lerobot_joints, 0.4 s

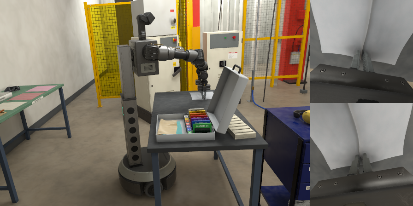R joints 83 -2 -121 62 -59 8 85, 570 -62 13, 0 0 -100, 95 -31 0, 10. L joints 82 0 -126 45 -57 18 35, 633 134 14, 0 0 -100, -95 31 0, 11. Torso joints 792. Base. Camera -327 -1988 662, 21 93 -31, 97 -24 -6
{"right_j1.pos": 82.7, "right_j2.pos": -1.5, "right_j3.pos": -121.4, "right_j4.pos": 61.7, "right_j5.pos": -59.0, "right_j6.pos": 7.7, "right_j7.pos": 85.4, "right_grip.pos": 9, "left_j1.pos": 81.7, "left_j2.pos": 0.0, "left_j3.pos": -125.8, "left_j4.pos": 44.9, "left_j5.pos": -57.4, "left_j6.pos": 17.8, "left_j7.pos": 34.6, "left_grip.pos": 10, "t1.pos": 792.0, "forward.pos": 0.0, "left.pos": 0.0, "turn_left.pos": 0.0}

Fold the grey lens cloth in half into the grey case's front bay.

{"right_j1.pos": 82.4, "right_j2.pos": -1.6, "right_j3.pos": -121.5, "right_j4.pos": 61.3, "right_j5.pos": -58.8, "right_j6.pos": 7.7, "right_j7.pos": 85.3, "right_grip.pos": 1, "left_j1.pos": 81.3, "left_j2.pos": -0.2, "left_j3.pos": -126.1, "left_j4.pos": 43.9, "left_j5.pos": -57.2, "left_j6.pos": 18.6, "left_j7.pos": 34.2, "left_grip.pos": 1, "t1.pos": 791.7, "forward.pos": 0.0, "left.pos": 0.0, "turn_left.pos": 0.0}
